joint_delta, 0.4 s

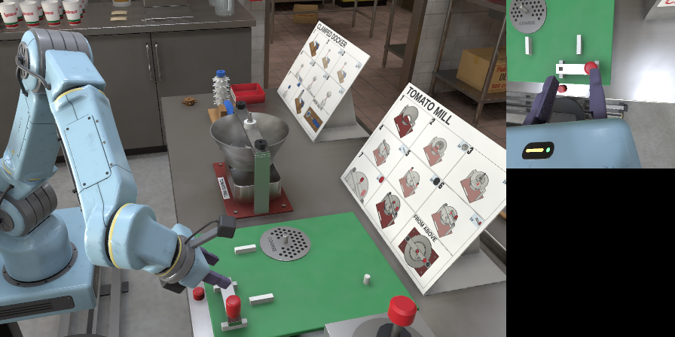R joints 32 27 -36 103 48 75 46, 446 -378 136, 68 14 -72, 20 -98 0, 46. Torso joints 444. Base. Camera 381 -883 660, 19 83 -53, 98 -22 0

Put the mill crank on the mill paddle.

R530540519516573491439503
